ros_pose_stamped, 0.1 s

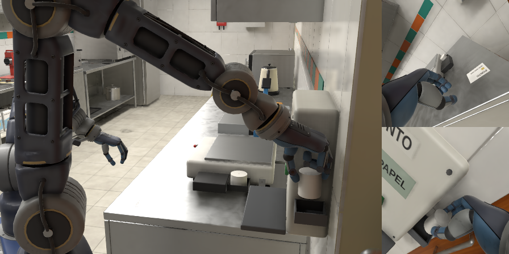R 602 -368 349, 24 1 -97, 73 -66 17, 22, tips 13 14 104, 13 61 105, 5 38 53, -8 37 47. L 540 447 122, 21 -12 -97, -85 48 -24, 18, tips 13 -24 105, 18 -54 105, 4 -54 105, -10 -55 102. Camera 86 -808 625, 50 82 -28, 85 -52 -1
right_pose: {position: {x: 0.6019, y: -0.3678, z: 0.3486}, orientation: {x: 0.904, y: 0.411, z: 0.114, w: 0.044}}
right_gripper: {position: 0.0224}
right_thumb: {thumb_x: 0.0125, thumb_y: 0.0144, thumb_z: 0.1045}
right_index: {index_x: 0.0130, index_y: 0.0609, index_z: 0.1052}
right_middle: {middle_x: 0.0052, middle_y: 0.0379, middle_z: 0.0532}
right_ring: {ring_x: -0.0085, ring_y: 0.0365, ring_z: 0.0469}
left_pose: {position: {x: 0.5400, y: 0.4470, z: 0.1223}, orientation: {x: -0.501, y: 0.857, z: -0.106, w: 0.060}}
left_gripper: {position: 0.0175}
left_thumb: {thumb_x: 0.0125, thumb_y: -0.0242, thumb_z: 0.1047}
left_index: {index_x: 0.0175, index_y: -0.0543, index_z: 0.1054}
left_middle: {middle_x: 0.0036, middle_y: -0.0543, middle_z: 0.1047}
left_ring: {ring_x: -0.0104, ring_y: -0.0553, ring_z: 0.1022}

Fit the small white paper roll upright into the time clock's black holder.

right_pose: {position: {x: 0.6051, y: -0.3685, z: 0.3277}, orientation: {x: 0.903, y: 0.411, z: 0.115, w: 0.044}}
right_gripper: {position: 0.0075}
right_thumb: {thumb_x: 0.0138, thumb_y: 0.0333, thumb_z: 0.1005}
right_index: {index_x: 0.0150, index_y: 0.0435, index_z: 0.1005}
right_middle: {middle_x: 0.0052, middle_y: 0.0379, middle_z: 0.0531}
right_ring: {ring_x: -0.0084, ring_y: 0.0366, ring_z: 0.0469}
left_pose: {position: {x: 0.5401, y: 0.4469, z: 0.1223}, orientation: {x: -0.501, y: 0.857, z: -0.106, w: 0.060}}
left_gripper: {position: 0.0179}
left_thumb: {thumb_x: 0.0125, thumb_y: -0.0235, thumb_z: 0.1042}
left_middle: {middle_x: 0.0036, middle_y: -0.0544, middle_z: 0.1047}
left_ring: {ring_x: -0.0104, ring_y: -0.0552, ring_z: 0.1022}
